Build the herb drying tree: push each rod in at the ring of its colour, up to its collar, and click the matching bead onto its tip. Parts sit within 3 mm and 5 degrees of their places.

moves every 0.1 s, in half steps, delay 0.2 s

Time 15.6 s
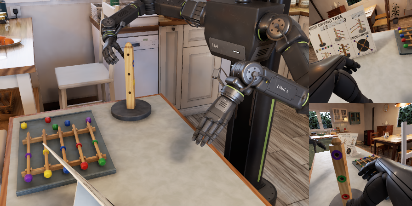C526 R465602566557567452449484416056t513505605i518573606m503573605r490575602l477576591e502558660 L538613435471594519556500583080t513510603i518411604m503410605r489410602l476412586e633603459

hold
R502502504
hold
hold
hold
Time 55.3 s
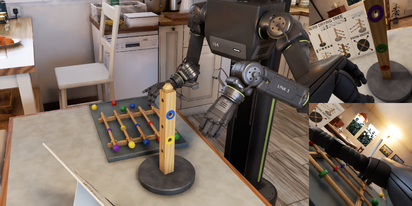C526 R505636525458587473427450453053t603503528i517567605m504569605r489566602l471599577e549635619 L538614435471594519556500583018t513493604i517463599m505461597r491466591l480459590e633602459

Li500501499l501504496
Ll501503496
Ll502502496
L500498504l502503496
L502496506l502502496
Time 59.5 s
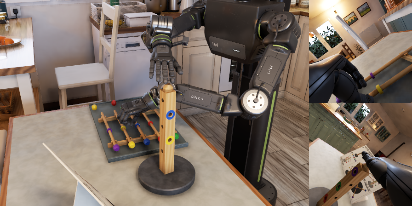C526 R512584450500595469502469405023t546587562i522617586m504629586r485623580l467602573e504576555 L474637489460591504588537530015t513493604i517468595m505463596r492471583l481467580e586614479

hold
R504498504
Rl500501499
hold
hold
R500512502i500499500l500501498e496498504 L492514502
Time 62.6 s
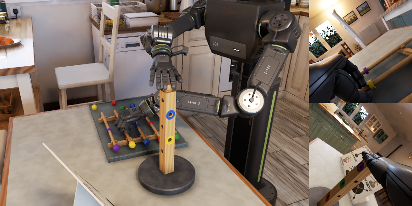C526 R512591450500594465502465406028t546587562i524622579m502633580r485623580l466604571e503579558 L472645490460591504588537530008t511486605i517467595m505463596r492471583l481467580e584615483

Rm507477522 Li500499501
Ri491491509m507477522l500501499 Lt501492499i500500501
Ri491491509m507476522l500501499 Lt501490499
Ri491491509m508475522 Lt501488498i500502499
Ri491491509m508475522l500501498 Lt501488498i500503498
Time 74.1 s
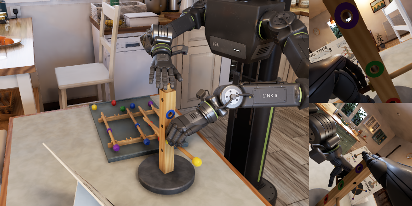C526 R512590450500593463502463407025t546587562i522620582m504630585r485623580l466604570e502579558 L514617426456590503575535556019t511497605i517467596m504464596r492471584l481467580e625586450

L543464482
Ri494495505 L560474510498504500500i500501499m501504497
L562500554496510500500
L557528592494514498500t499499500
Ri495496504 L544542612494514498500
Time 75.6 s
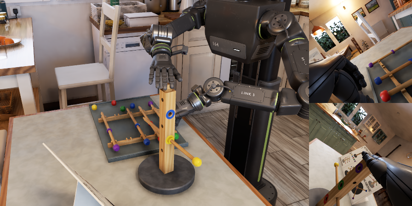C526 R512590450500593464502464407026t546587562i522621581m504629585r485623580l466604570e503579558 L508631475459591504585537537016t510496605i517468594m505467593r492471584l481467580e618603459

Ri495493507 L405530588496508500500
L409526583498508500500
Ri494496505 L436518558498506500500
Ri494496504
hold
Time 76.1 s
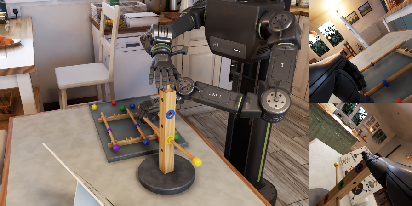C526 R512590450500593464502464407026t546587562i524621580m504630584r485623580l466604570e503579558 L488637493460592504588537531016t510496605i517468594m505467593r492471584l481467580e596610470

Ri493495506
Ri493495505
Ri493494505m508476520
Ri493495504 L500500500
Ri493494505 L494508500
Ri493495504 L486524499
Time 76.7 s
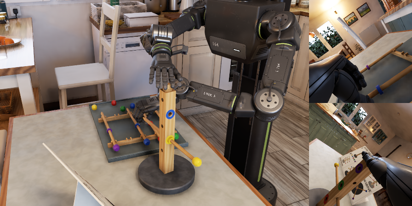C526 R512590450500593463502463407026t546587562i523621581m504630584r485623580l466604570e503579558 L487637494460591504588537530016t510496605i517468594m505467593r492471584l481467580e595611470

Ri492494505 L482536499
Ri492495503m508475520 L484538501
Ri492495504 L490530502
Ri492496502 L498520502
Ri493496502 L502512502
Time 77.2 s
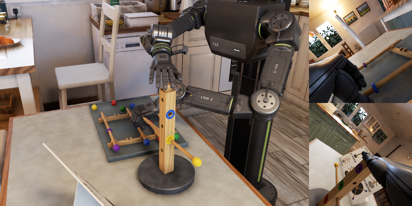C526 R512590450500593464502464407026t546587562i522620582m504630584r485623580l466604570e503579558 L484643494460592504588537530016t510496605i517468594m505467593r492471584l481467580e594613473

Ri494497501m507474520
Ri494499500
Ri494497503
Ri495497504m508474520
Ri495496505m508473520
Ri494495506m508475520
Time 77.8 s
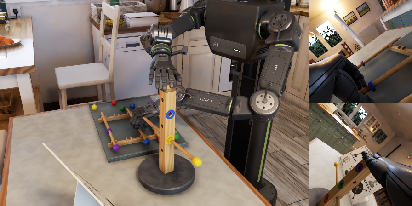C526 R512590450500593464502464407025t546587562i522621579m503628585r485623580l466604570e503579558 L484644494460591504588537530016t510496605i517468594m505467593r492471584l481467580e594613474

Ri494495506 Lt501487500
Rm509476519
Ri494494507 Lt501488500
Ri494496505 Lt501490500
Ri494496505 Lt502491500
Ri494495506m509476519
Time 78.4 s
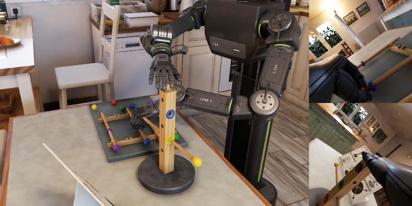C526 R512590450500593464502464407026t546587562i522621581m503629585r485623580l466604570e503579558 L484644494460591504588537530005t511485605i517468594m505466593r492471584l481467580e594613474

Lt502491499
Ri494494506m510476519
Lt502491499
hold
Ri493493506
Ri493493507m511477519
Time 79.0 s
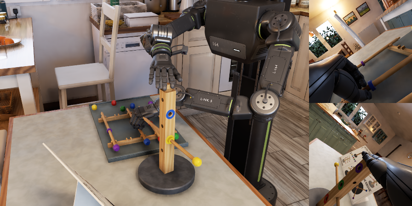C526 R512590450500593464502464407026t546587562i524621580m503629585r485623580l466604570e503579558 L484644494460591504588537530005t512484606i517468595m504465593r492471584l481467580e594613474

hold
Ri493493507
L500496498
Rm510477519 L500484498
L502462498e497480482
L506438496502502500500
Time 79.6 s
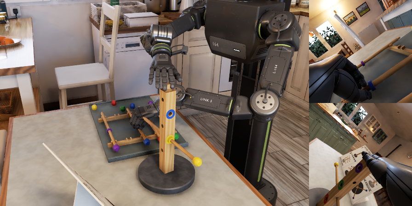C526 R512590450500593464501464407025t546587562i524620582m503630585r485623580l466604570e503579558 L484644494460592504588537530005t512484606i517467595m504465594r492471584l481467580e594613474

Ri491494506m511477518 L529432487504508496500
L563444472508516490500i500503498
Ri490494506 L594464458513522484500t500492499
L610476448515528483500
Rm512478517 L616482446517528481500
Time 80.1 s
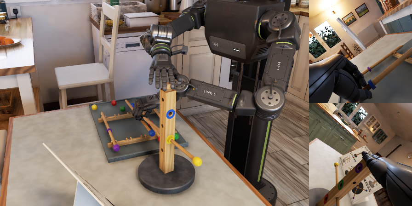C526 R512590450500593464502464407025t546587562i524620582m503628586r485623580l466604570e503579558 L491633491463593508590534526004t513483606i517466595m504466594r492471584l481467580e600604463

Ri489494506 L618484446517530481500
L618484444517528481500
Rm513479516 L616484440517528481500
L611480432515524483500
Ri488493507 L603476426513520486500
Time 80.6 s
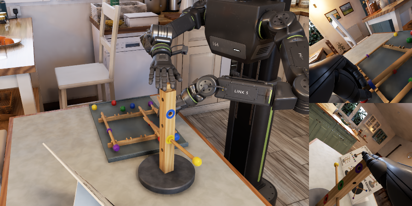C526 R512590450500593464501464407025t546587562i524621581m502628586r485623580l466604570e503579558 L517629480479595525598519509004t512483606i517467595m504466594r492471584l481467580e623588451

Rm513480516 L591470413510514488500
Rm514480516 L580468403
Ri487494506 L564466394502500496500
L550464388500494498500
Ri487494506 L534460383496488502500
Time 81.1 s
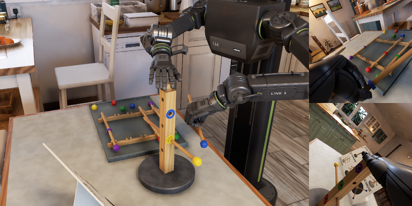C526 R512590450500593464501464407026t546587562i524621580m503629586r485623580l466604570e503579558 L538623463491594534599510499004t512483606i517467595m504466594r492471584l481467580e640576450

Ri487492507 L523458379494484504500
Rm515479516 L511458378490478508500
L499458380490474510500e494486496
Ri486492507 L490458382488470512500
Ri486492507 L485458381486470511500
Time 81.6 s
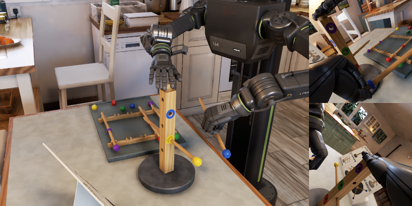C526 R512590450500593464502464407025t546587562i524621581m503629586r485623580l466604570e503579558 L544614437485594529599513510004t512483606i517467595m504466594r492471584l481467580e643572450

Rm516480515 L481458381483468513500
L479458381483468513500
Ri486491507 L479458381483468513500
L480458383485468513500
Ri485491507m516481515 L476460393485468513500
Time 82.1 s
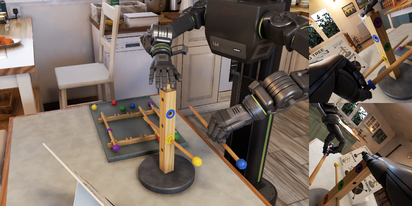C526 R512590450500593464501464407025t546587562i524621581m503628586r485623580l466604570e503579558 L540605410471594515592524530004t512483606i517467595m504466594r492471584l481467580e637572448

Ri486491507 L471464415486470511500
Rm517481515 L472472443488476510500
L481484471
hold
Ri485491508
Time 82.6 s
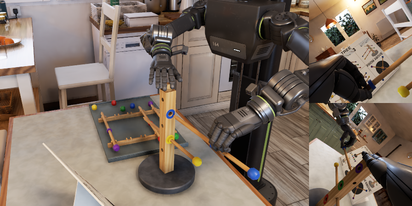C526 R512590450500593464501464407025t546587562i523620581m503629585r485623580l466604570e503579558 L535597390461592499582535545004t512483606i517467595m504466594r492471584l481467580e628572447

hold
Rm518480515
L494500508498504498500
L487500520496512498500
L483498529496516498500
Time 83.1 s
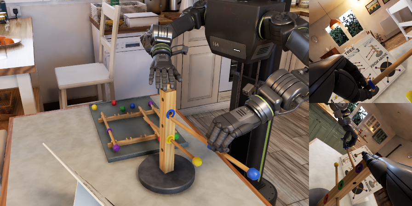C526 R512590450500593464501464407025t546587562i522621580m503629586r485623580l466604570e503579558 L535597389461592497581536546004t512483606i517467595m504466594r492471584l481467580e628572447

L481498533498514498500
Ri486490509 L483498531
Rm518481514 L483500531500504500500e504494500
L483500531
L483500531
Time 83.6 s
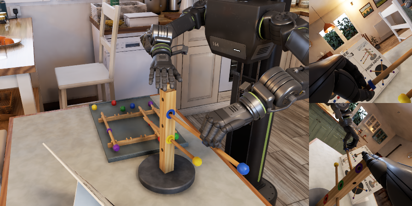C526 R512590450500593464501464407025t546587562i522622580m503628586r485623580l466604570e503579558 L531597395462592499585536538004t512483606i517467595m504466594r492471584l481467580e628572447

Rm519482513 L483500527
Li500502499
L492500512
Ri486489510m519483513
Rm520483512
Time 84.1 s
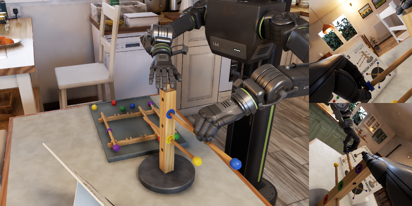C526 R512590450500593464501464407025t546587562i523622580m503628587r485623580l466604570e502579558 L529597399462592499585536537004t511484606i517467595m504466594r492471584l481467580e628571447

hold
Ri486489509 L487500522i500501499
Rm520483512 L470500555
Ri486489510m520484512 L453498586
Ri486488510 L442498606498500500500
Rm520484512 L440498610
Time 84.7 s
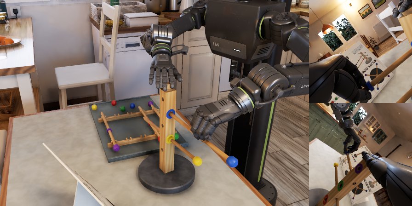C526 R512590450500593464501464407025t546587562i522621581m503628587r485623580l466604570e502579559 L526597404462592499585536538005t511484606i517467595m504466594r492471584l481467580e628571447

Ri486488510 L438498610
Ri486488510m520484512 L446498596500500500500
Rm520484511 L457500576
Ri486489509 L472500549
hold
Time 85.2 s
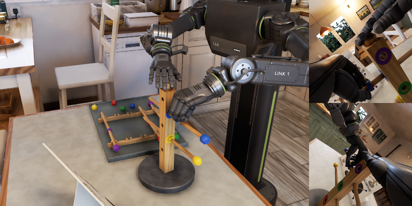C526 R512590450500593464501464407025t546587562i522620582m503629586r485623580l466604570e502579559 L515596425462592498585536537005t511484606i517467595m504466594r492471584l481467580e624573447

L496500508
L500500500
L502500496
Rm521486510
hold
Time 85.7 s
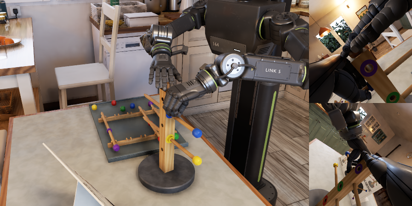C526 R512590450501593463501463407024t546587562i523620581m503627587r485623580l466604570e502579559 L513596428462592498586536537005t511484606i517466595m504466594r492471584l481467580e623573447

Rm521486510
hold
hold
Rm521485511 Lt500492499
L500500498i500501500
L502500496
Ri485489509
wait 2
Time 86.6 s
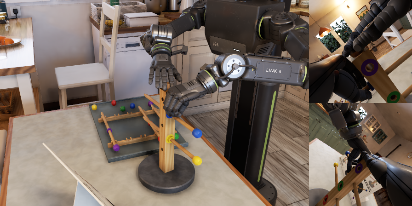C526 R512590450500593464501464407025t546587562i523621581m503629585r485623580l466604570e503579558 L513596428462592498585536537005t512483606i517466596m504466594r492471584l481467580e624573447

Rm521485511 Lt499508500m500498502
Lt500512500
Lt501512500m499497503
Lt500512499i500501499m500499501
Ri484488510 Lt499507499
Lt499503499i500502499m500501499
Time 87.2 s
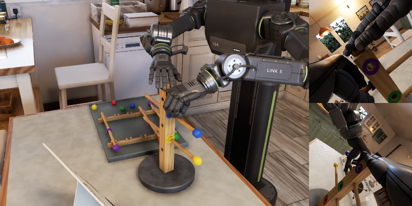C526 R512590450500593464501464407026t546587562i523621581m503629585r485623580l466604570e503579558 L513596428462592498585536537018t513495606i517467596m504463597r492471584l481467580e624573447

hold
Lt500499500i500501500
hold
Rm521484510
hold
Li500499500
Ri484487511m521484510
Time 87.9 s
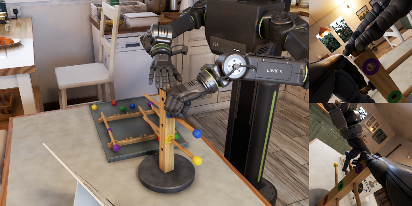C526 R512590450500593464501464407025t546587562i523621580m503628586r485623580l466604570e503579558 L513596428462592498585536537020t512498605i517467596m504464596r492471584l481467580e624573447

Rm521485510
Lt500499500
R502512502i484487510 L506492494
R502490502i484486511e500472488 L521474483
R502468502e494452490 L533460469t500499500e526474499
R502448506m521488508e492442492 L544454458
R499442532i486491505m515491505e480454511 L550458448t500499500
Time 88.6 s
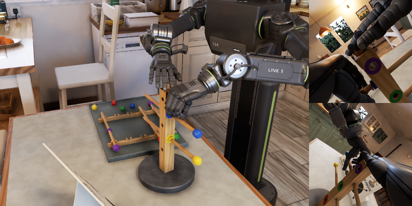C526 R512588450501594465501465406021t546587562i522617585m505623590r485623580l466604570e502576558 L515594425462593498586536537019t512497605i517466596m504464596r492471584l481467580e626571447

R497444576i496503497m502501500 L552466438
R496456612i501510492m493506495 L542476446
R497464632m491507494 L525486467
R500474612i503509493m493505495 L510494488
R501486570i504505495m495503497
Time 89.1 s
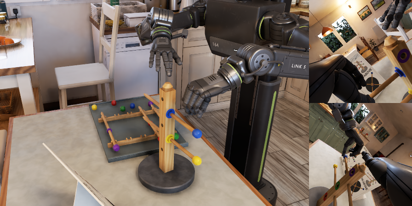C526 R511578462500595468502468405019t546587562i518612590m510625590r485623580l466604570e493572569 L525587413462592498586536537018t512496605i517466596m504464596r492471584l481467580e632568447

Ri503503496m497502498
Ri502501499
Ri501500500
Ri500503497
R500498504i500500499
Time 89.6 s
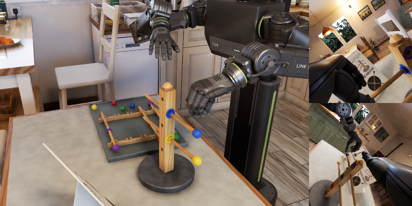C526 R511576473500595469502469405024t546587562i522618585m504629586r485623580l466604570e490572575 L526587412462592498585536537018t512496605i517466596m504464596r492471584l481467580e632568447

Ri500501499
L500498506
Ri500499500 L500496508
Ri500500499
Ri500502498
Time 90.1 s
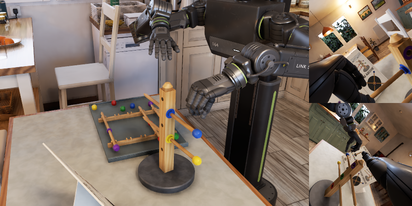C526 R511576473500595469502469405024t546587562i522619584m504629586r485623580l466604570e490572574 L526587412462592498585536537018t512496605i517466596m504464596r492471584l481467580e632567447

hold
Ri500502498
Ri500501499
Rt502499501i500499500
Rt515486508i500494506m500495504r500494506
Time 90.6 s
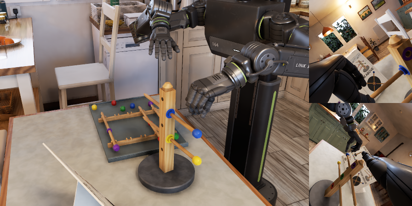C526 R511576473500595469502469405025t546587562i522620582m504629586r485623580l466604570e490572574 L526586413462592498585536537018t512496605i517466596m504464596r492471584l481467580e632567447

Rt519462524i499484515m501486512r502461521l502484513
Rt503438536i498476519m501472517r505424508l509449515
Rt469423536i498476516m501470515r506421475l515432491
Rt453435522i499482510m501474508r504449457l512446468
Rt458458506r502482467l510476468
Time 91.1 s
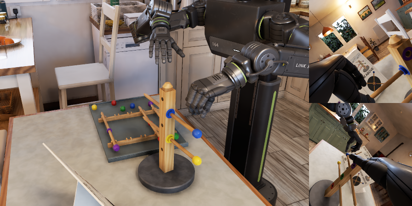C526 R511576473500595469502469405049t562544591i521602598m505609600r488567599l472572588e490572574 L526586413462592498585536537018t512496605i517466596m504464596r492471584l481467580e632567447

Rl505497484
Rt489492497m500499500r500499495l502500495
Rt496497499r500500496l501500496 Lt503498500i500497502m500499500
Lt522487500i501478509m498490506r500498502l502499501
Lt543465491i503446507m495459514r497479516l500490506
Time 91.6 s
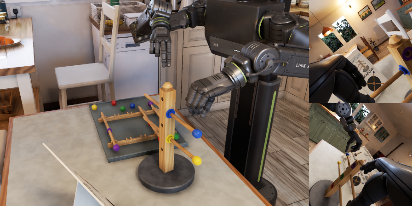C526 R511576473500595469502469405081t514491604i520589604m505590605r491534558l482533553e490572574 L526586413462592498586536537018t512496605i517466596m504464596r492471584l481467580e632567447

Lt545446476i505429493m495433507r494442519l496467510
Lt523436462i505436478m498421484r493422504l492443500
Lt493444464i503462477m503447480r497433487l485442486
Lt484466476m505474484r499459479
Lt488485489i501494494m504491492r500483486
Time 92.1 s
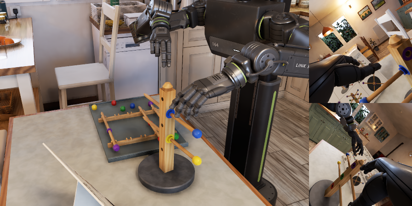C526 R511576473500595469502469405081t513490603i520589604m505590605r491534555l482532550e490572574 L526586413462592498586536537035t563437579i521389591m499389600r485406602l476424589e632567447

Lt494496498m502495495r500492492l498495495
R489510516502500500500t500505501i500493501m500495500 L502504500506498502500r500499498
R462532541506504504500t500510501i500487501m500489500 L506512496518494509500t498499500i500500499r500501500l500499499
R437554566508506506500t500510501i500487501m500488500 L508520490530490513500t499500501i500501500m500498497
R423568579510506508500t500512500i500489500m500488500 L508526488537490517500t499500500r500497496
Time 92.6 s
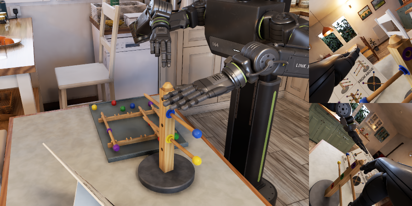C526 R510577474500595470502470405081t513492604i520585605m505587605r491534555l482532550e489573577 L526587413461592500585536539025t548413562i523379581m503371587r485381585l467397572e632568447

R421572583512506508500t500512500i500489500m500488500e479522587 L506528488539490520500
R421572581512508508500t500512500m500489500 L508528488539488520500m500499498
R421570581512508508500t500505500i499498500m500497500 L508530488539488520500
R421570581512508508500t500501500i500499500m500499500 L508530490539488518500
R421572583512506510500t499500500i500499500m500499500 L506532492539490518500
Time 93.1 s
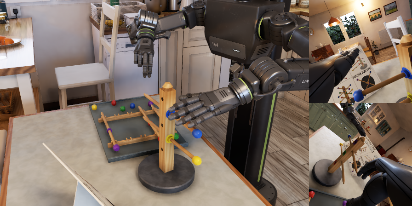C526 R493592491493597477498477403046t513510605i520567606m505569605r491534555l482532550e485579596 L527593410449583521577533555024t546413562i523380581m503373588r486381586l467397572e634572448

R421572581512506510500t500506499i500495499m500496499r500500499l500500499 L504530492539490520500m500498497
R421572581512508508500t499500500i500499500m500499500r500501500l500501500 L502532492539488520500
R421572581512508508500t500505500i500497500m500497500l500500499 L502532492539488520500
R421572581512508508500t500499500i500501500m500499500r500500501l501500500 L502534494539488518500
R421572581512508510500m500499500 L500534496539490518500
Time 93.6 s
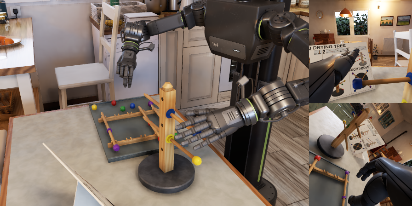C526 R475608508485598486494485401041t513512604i520565605m505567605r491534555l482533550e485583613 L528599408435565539567525570024t546413562i523380581m503373589r486381586l467397572e634578449

R421572581512508510500t500499500 L498534498539490520500
R421572581512508510500 L496536500539490520500e484538509
R421572581512506508500 L492538502539488520500
R421570581512506508500e509500534 L488538504539488518500
R421570581512508508500e509500528 L486540507539488518500
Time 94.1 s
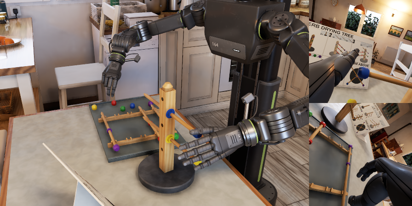C526 R457624526478597495490492401041t513512604i520566605m505566605r492534556l483533550e487585624 L527606408424542550559511580024t546413562i523380581m503373589r486381585l467397572e632586451

R421572581512508510500 L484542509539490518500e471560525
R435560570510506508500 L479540515537490517500e469566531
R460538545506504506500 L475538525535490517500e471566533
L475530529528492513500e479550529
L485516521516494509500
